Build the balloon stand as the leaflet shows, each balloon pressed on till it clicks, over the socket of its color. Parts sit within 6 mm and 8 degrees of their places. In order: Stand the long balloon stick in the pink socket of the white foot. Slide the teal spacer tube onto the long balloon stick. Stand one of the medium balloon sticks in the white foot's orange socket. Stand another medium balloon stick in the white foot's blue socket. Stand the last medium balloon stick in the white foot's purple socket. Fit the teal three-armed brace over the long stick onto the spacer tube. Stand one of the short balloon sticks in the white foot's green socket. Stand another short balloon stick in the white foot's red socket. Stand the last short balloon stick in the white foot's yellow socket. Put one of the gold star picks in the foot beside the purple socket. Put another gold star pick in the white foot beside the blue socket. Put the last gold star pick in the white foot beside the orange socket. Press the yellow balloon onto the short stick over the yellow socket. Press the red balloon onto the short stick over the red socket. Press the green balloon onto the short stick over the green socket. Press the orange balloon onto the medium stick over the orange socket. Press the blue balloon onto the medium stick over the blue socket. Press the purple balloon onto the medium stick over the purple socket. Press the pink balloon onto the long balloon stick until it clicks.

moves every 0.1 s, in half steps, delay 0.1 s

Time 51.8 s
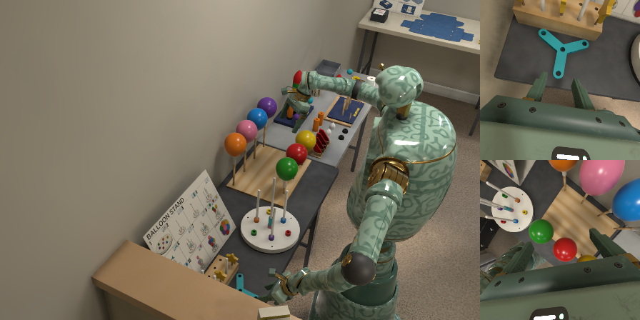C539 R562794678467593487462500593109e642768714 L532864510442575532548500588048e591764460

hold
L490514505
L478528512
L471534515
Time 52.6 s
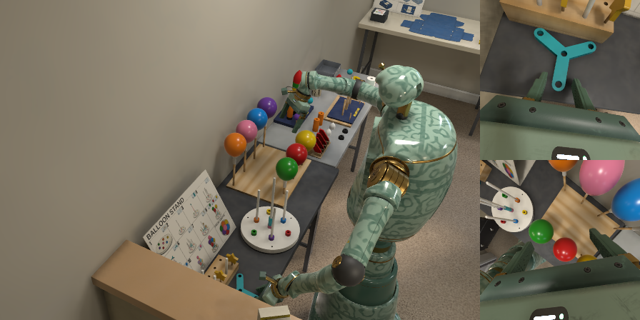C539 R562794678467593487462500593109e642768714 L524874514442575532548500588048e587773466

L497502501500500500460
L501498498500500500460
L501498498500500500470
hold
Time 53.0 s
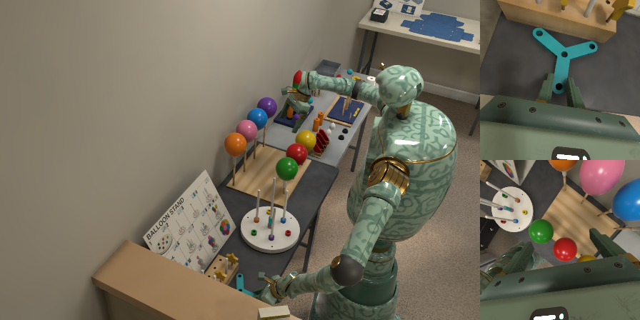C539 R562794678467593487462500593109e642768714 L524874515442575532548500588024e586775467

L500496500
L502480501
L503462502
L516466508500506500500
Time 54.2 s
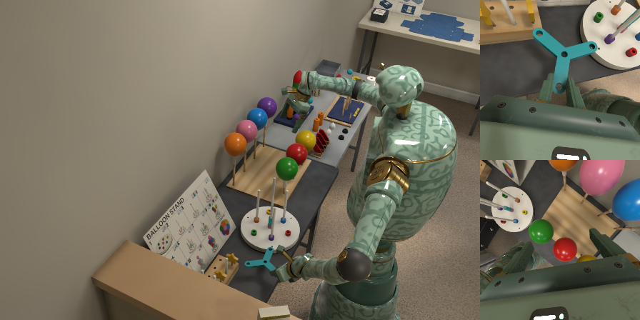C539 R562794678467593487462500593109e642768714 L545857534461576552580500559024e588762461

L521422561500532500500
L513418558500530500500
L508414558500528500500e493470500
L506406558501526498500e500478496
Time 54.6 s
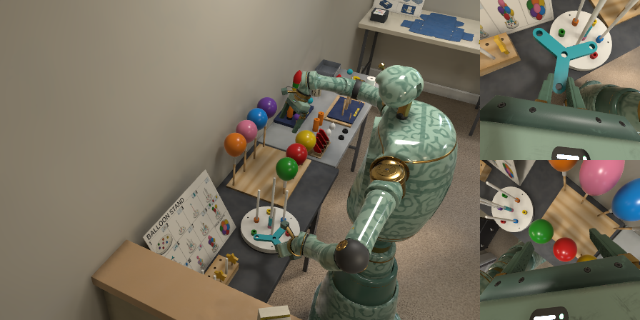C539 R562794678467593487462500593109e642768714 L549839547474576560592501538024e584753461

L501400558501526498500e494482501
L496398559502524501500
L492398561503520499500
L485402564501518498500
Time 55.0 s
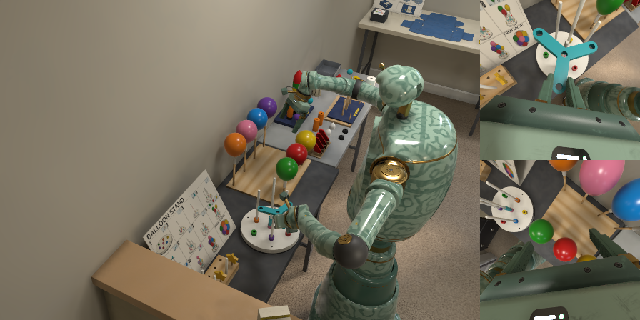C539 R562794678467593487462500593109e642768714 L549817559486576564598501520024e583749462

L483410568500518500500
L485428571500518500500
L487448572501516498500e440472554
L490468565503512499500e448476555
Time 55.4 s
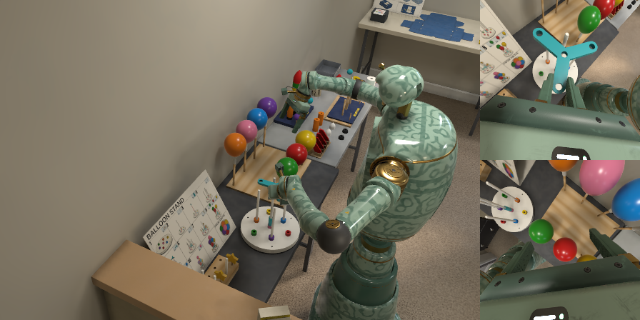C539 R562794678467593487462500593109e642768714 L546799575496576565600500506024e572744470

L495486553502508501500
L500496533502504501500
L500500512
hold
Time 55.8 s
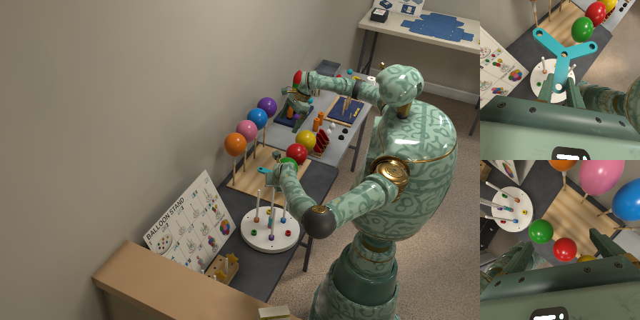C539 R562795679467593487462500593109e642768714 L545796585499576565600500501024e563740480

L501500498500500500500
hold
L499502502
L496506502500502500500
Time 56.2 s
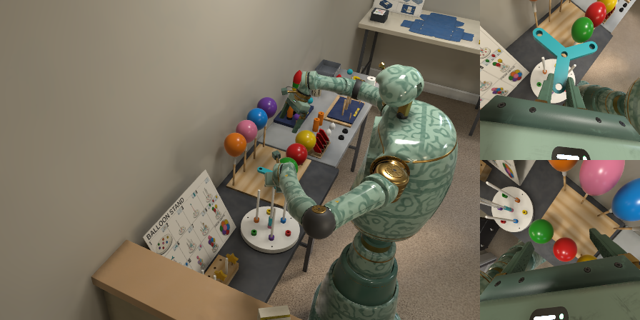C539 R562794678467593487462500593109e642768714 L545797585499576565600500501024e562740480

L496510502
L498512503500502500500
L500514504
L501516503
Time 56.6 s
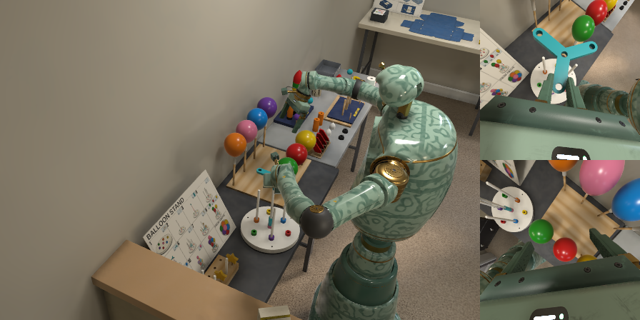C539 R562794678467593487462500593109e642768714 L544799585500576565600500499024e561741481

L501512498
hold
L501500498
hold
hold
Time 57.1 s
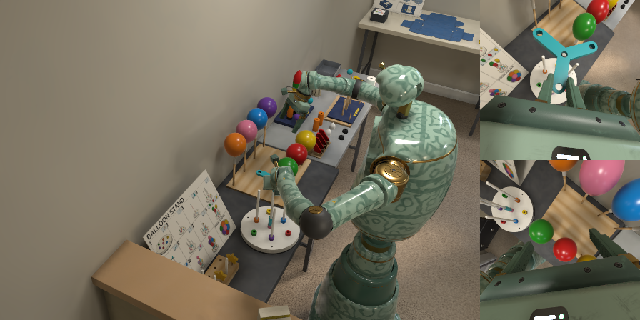C539 R562794678467593487462500593109e642768714 L544801585500576565600500499024e561742482

L501516498
L504538498
L504552498
L503560495
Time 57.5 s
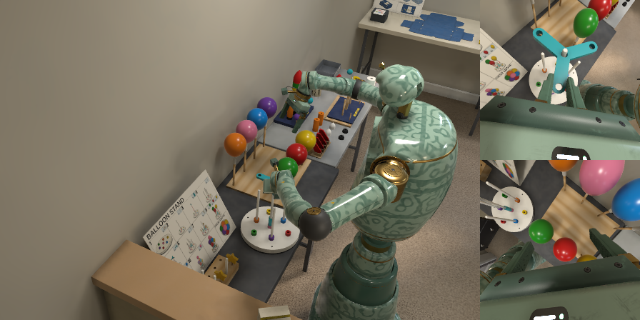C539 R562794678467593487462500593109e642768714 L544807585500576565600500499024e561744482

L503558495
L503548495
L502530497
hold
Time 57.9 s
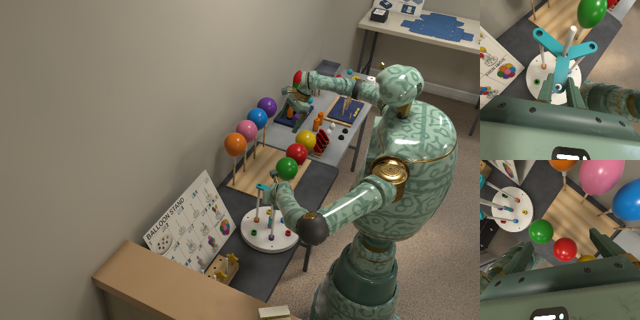C539 R562794678467593487462500593109e642768714 L545819584500576565600500499024e560750483

hold
hold
hold
L500508500
L502518501
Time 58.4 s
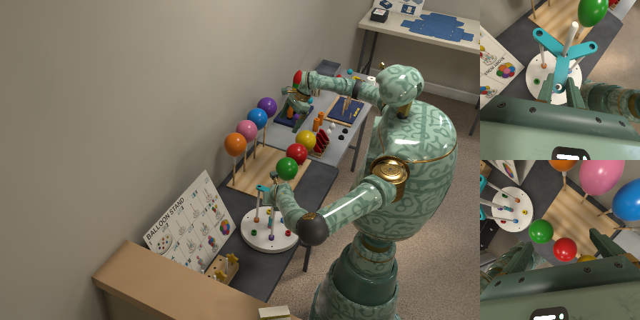C539 R562794678467593487462500593109e642768714 L545819584500576565600500499024e560751483

L502520501
L500516500
Le496496502
L501502498
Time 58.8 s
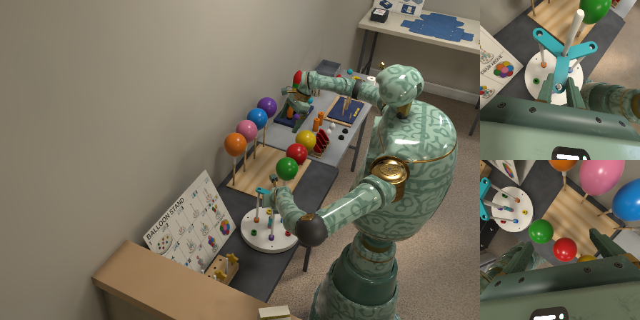C539 R562794678467593487462500593109e642768714 L545824585500576565600500500024e560753484

hold
hold
L502526501
L502556501
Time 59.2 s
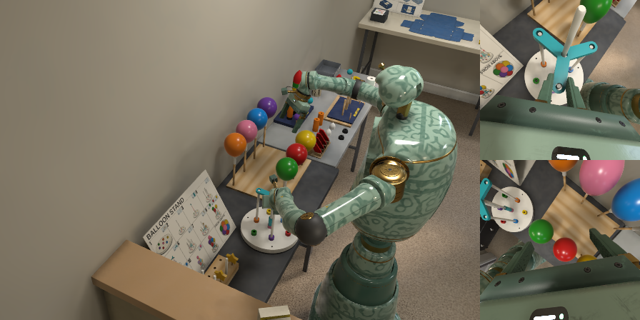C539 R562794678467593487462500593109e642768714 L545824584500576565600500500024e559752485

L500576500
L498584499
L499582497
L501574498
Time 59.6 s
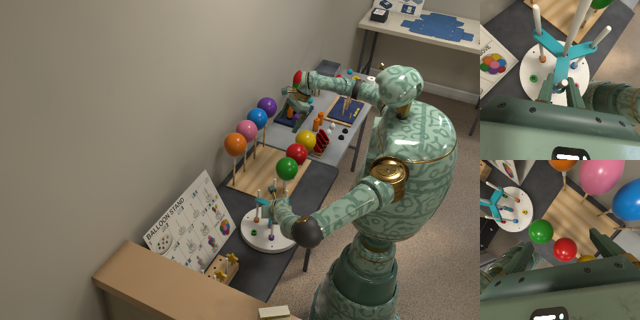C539 R562794678467593487462500593109e642768714 L544840585500576565600500499024e558760489

L501556498
L499536497
L500518500
L500504500499500502514
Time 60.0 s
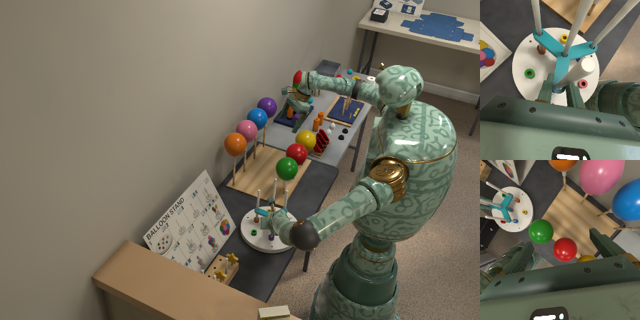C539 R562794678467593487462500593109e642768714 L544852585500576565600500500024e558767493

L501500498
hold
hold
L499496497
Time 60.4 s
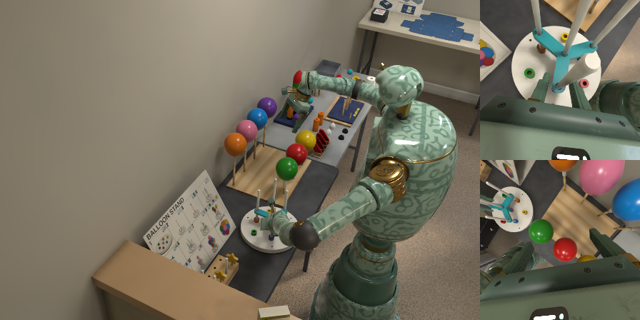C539 R562794678467593487462500593109e642768714 L544853585500576565600501500038e558768493

L501480484
L502462468
L497456460
L493460455498500499500e514462464
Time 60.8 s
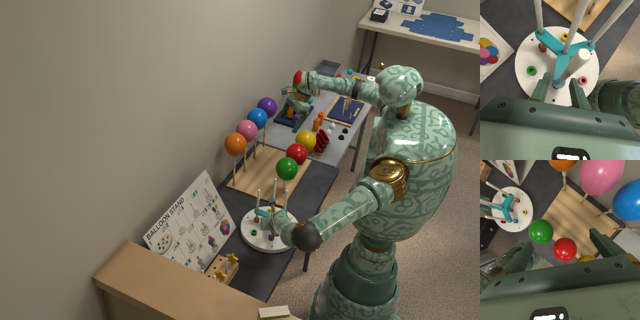C539 R562795679467593486462500593109e642768714 L544849581499576565600501500038e559765489

L477468447491496499500
L456476439486494500495
L439482428482492498500
L426486422478492498491
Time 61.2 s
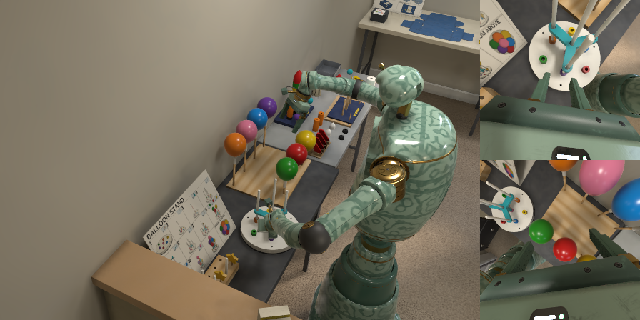C539 R562794679467593486462500593109e642768714 L539842569498580560600501502038e563757481

L419488422475492498500
L415490425475490498500
L412492425473488497500e484482518
L413494428472488499500e478482527
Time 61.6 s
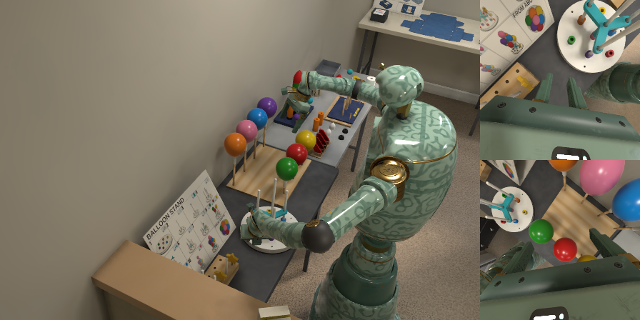C539 R562794678467593487462500593109e642768714 L521839552496589545600500509029e563753479

L419500434471488498500e472490537
L428506442472488496500e469496544
L446510458476490497500
L467514474481494497500
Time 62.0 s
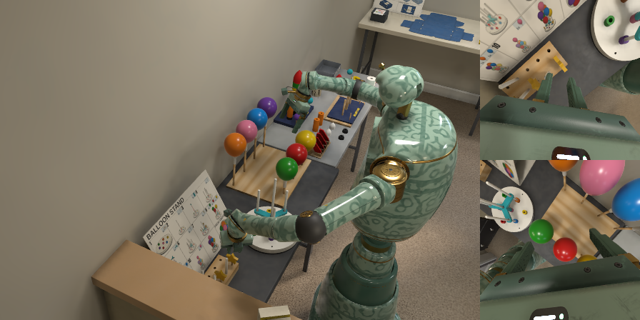C539 R562794678467593487462500593109e642768714 L504839537495596526598500518029e558751487

L484510488488496500500
L495502497494498501500
hold
hold
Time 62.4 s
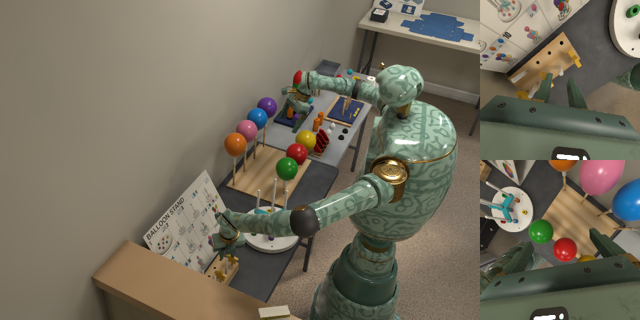C539 R562795678467593487462500593109e642768714 L499841534496598517598500521029e555751492

hold
hold
L501520503
L503540507
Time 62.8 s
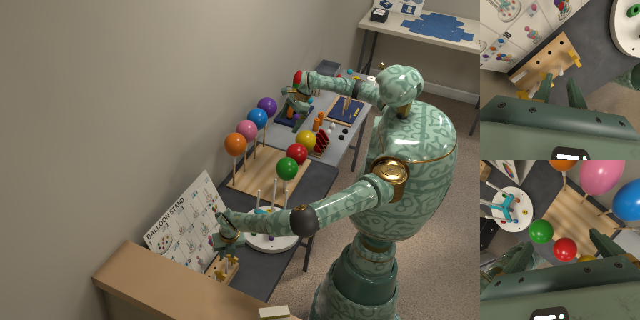C539 R562794678467593487462500593109e642768714 L499841534496599517598501521029e555751492

L501548510
L499546509
L500540507
L500528504
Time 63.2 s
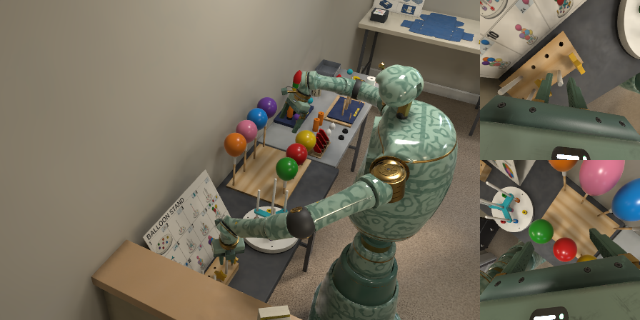C539 R562794678467593487462500593109e642768714 L499851536496599517598500521029e554758496

L501514503
hold
hold
hold
L500498500500500500471
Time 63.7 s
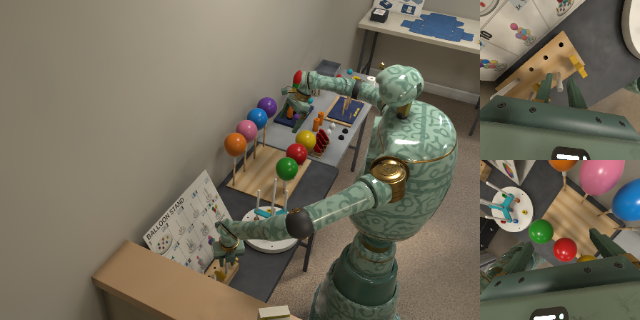C539 R562794678467593487462500593109e642768714 L499855536496599517598501521029e554760498

hold
hold
hold
L500496500
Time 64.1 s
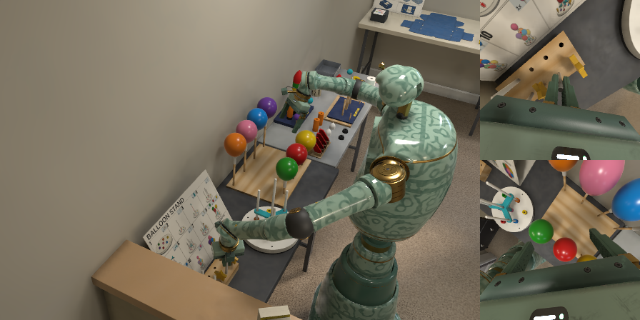C539 R562794678467593487462500593109e642768714 L499855536496599517598501521009e554760498

L500476500
L501454498
L501440498e501458479
L502432501
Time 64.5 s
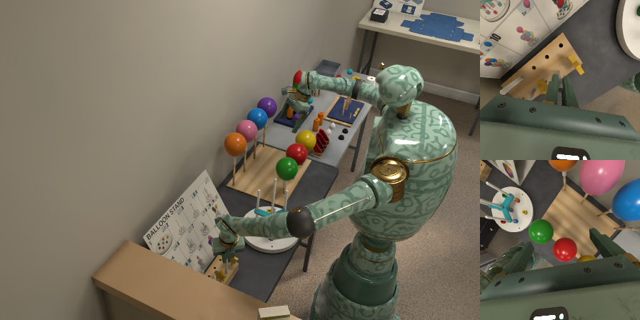C539 R562795678467593487462500593109e642768714 L499850536496599516598501521009e554757496

L505426508501496498500
L507424512500494500500
L513432520500492500500
L518446531501488498500
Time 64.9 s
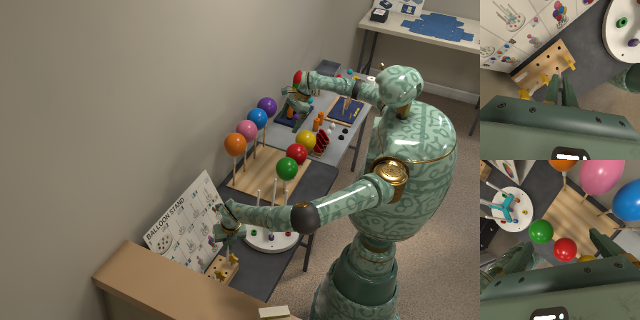C539 R562794678467593487462500593109e642768714 L500834538495598517597501524009e555747491

L524462541501484498500
L529476552500482500500e493470515
L536490566500480500500
L542504579500476500500
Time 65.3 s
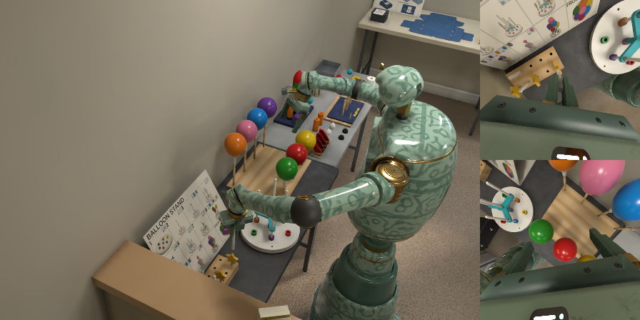C539 R562794678467593487462500593109e642768714 L506825548493598516593501537009e555741491

L547518587501476498500e479508544
L547528589501476498500e477516554
L547538589500476500500e476518563
L546542588500478500500e477516573
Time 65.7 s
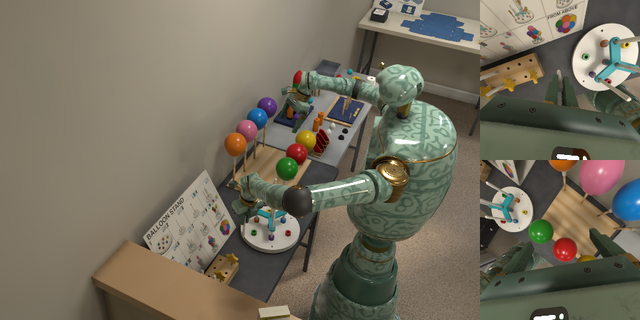C539 R562794678467593487462500593109e642768714 L516829568491599514585500553009e551741501

L541544581500480500500
L538544571500482500500
L529538554502486501500
L520526536502492501500
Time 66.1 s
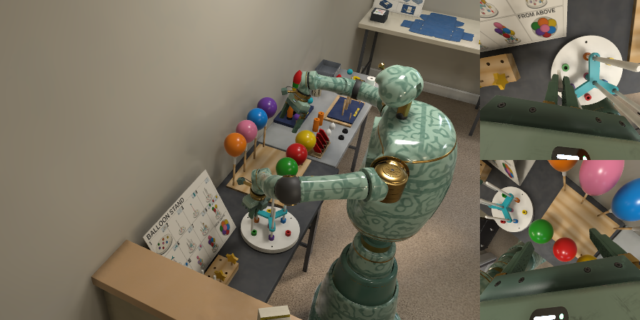C539 R562794679467593487462500593109e642768714 L524838583489599512577500564009e546745518

L511512516
L502502504500498500500
hold
hold
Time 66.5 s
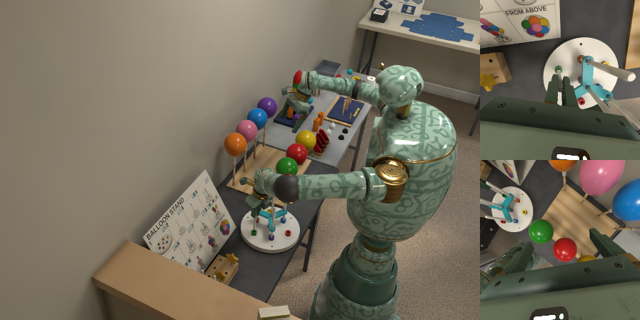C539 R562794678467593487462500593109e642768714 L526842588488599512574500567009e546748523

L501510498
L501520498503500499500
L501520498
L500516500
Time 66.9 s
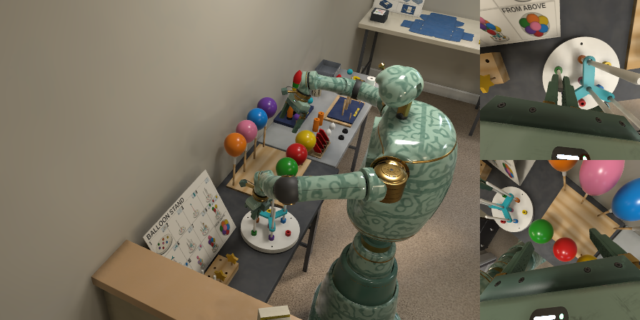C539 R562795678467593487462500593109e642768714 L527845588489599513574499567009e546749523

L500510500
hold
hold
hold
L502516501
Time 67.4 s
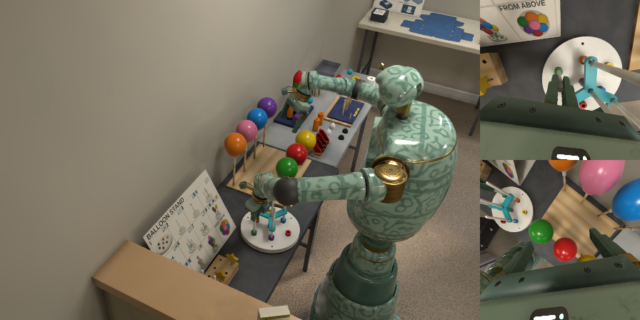C539 R562794678467593487462500593109e642768714 L526847588489598513574499567009e546751524

L502534501
L500534500
L501526498
L501512498
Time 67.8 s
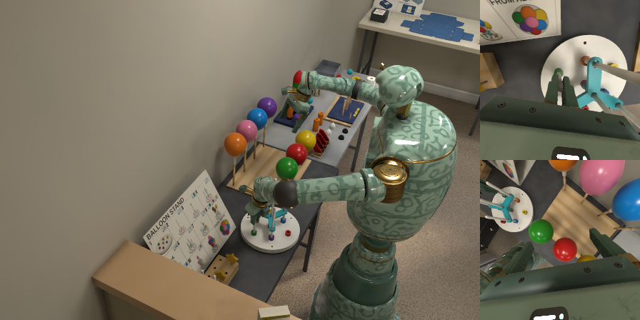C539 R562795678467593487462500593109e642768714 L526853588489598513574499567009e546755525

L502502501500500500513
hold
L500500500
hold
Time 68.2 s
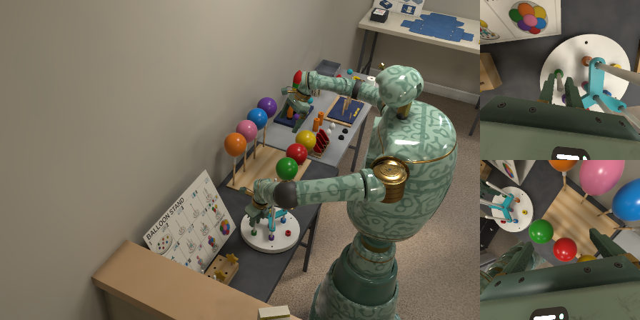C539 R562794678467593487462500593109e642768714 L526854588489598513574499567022e547757525

L501494498
L505474496e500490486
L507454493e499480471
L505448489
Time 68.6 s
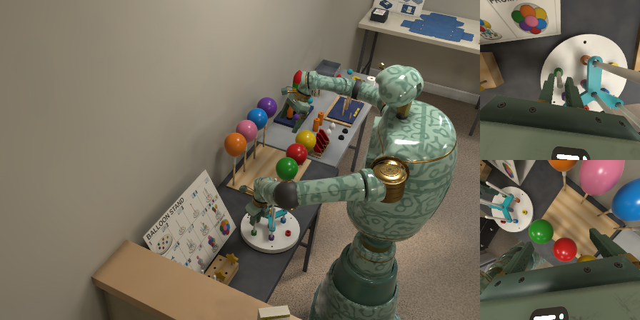C539 R562795679467593487462500593109e642768714 L527852588489598513574499567022e547756524

L499452487500498500500
L485460479500494500500
L472470466501488503503
L456476446502482504500
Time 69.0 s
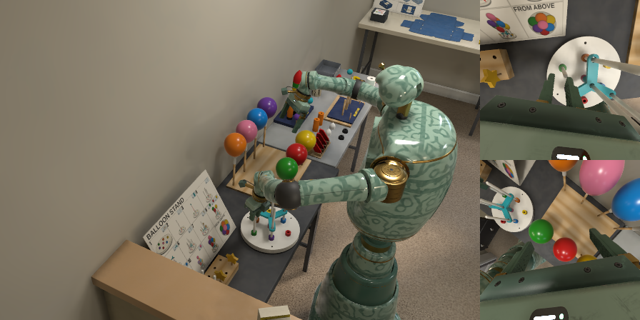C539 R562794679467593486462500593109e642768714 L526842585488598513572499569022e546749518

L442480427504478505505
L438486418504476505500
L439490414504474505506
L441494410504474505500
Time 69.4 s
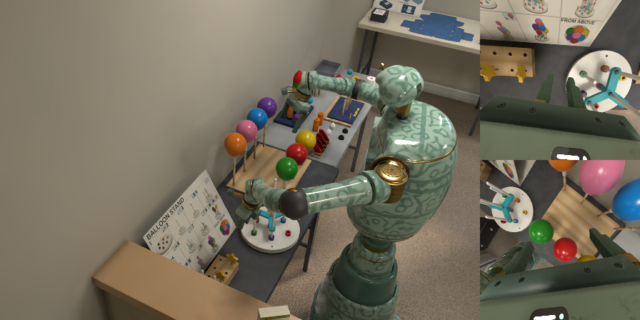C539 R562794678467593486462500593109e642768714 L512837567482597514558499581028e549747506

L442496409503474507500e518496452
L442500409503472507500e517498461
L441502410503474507500e516504467
L442508409500474507500
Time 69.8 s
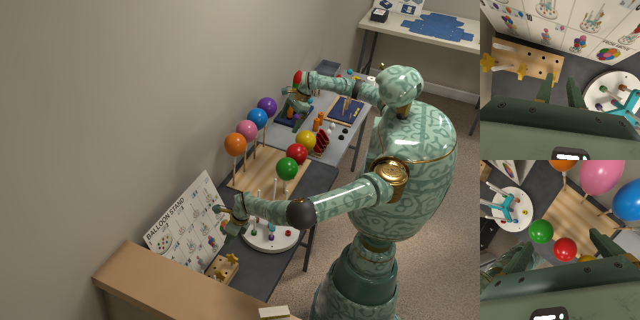C539 R562794678467593487462500593109e642768714 L499837547475596512540499592028e553747495

L442510409500472507500
L442514416502474508500
L447516426503478507500
L460514444500482504500
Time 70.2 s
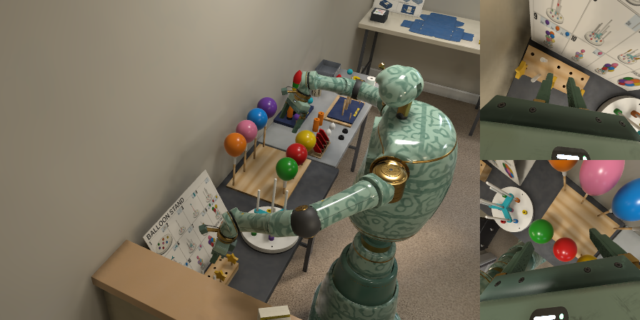C539 R562794678467593487462500593109e642768714 L487839530469595508523499597028e556750490

L471510460500486504500
L486506481
hold
hold
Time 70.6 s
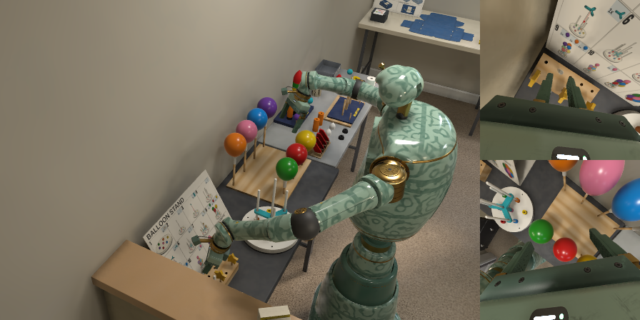C539 R562794678467593487462500593109e642768714 L481842521466594506514499599028e556754491

L500498500
hold
L500502500
L494518501
L488534504
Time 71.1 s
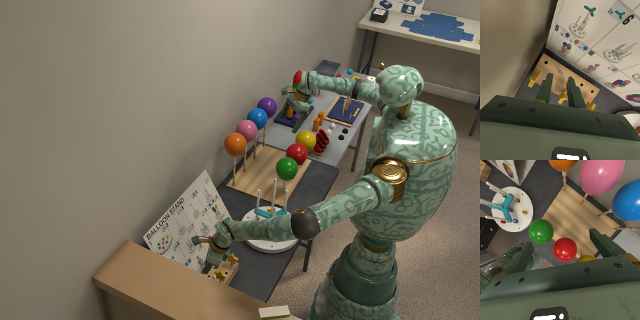C539 R562794678467593487462500593109e642768714 L480842521466594505514499599028e556754491

L485542505
L485544502
L487536501
L490526501
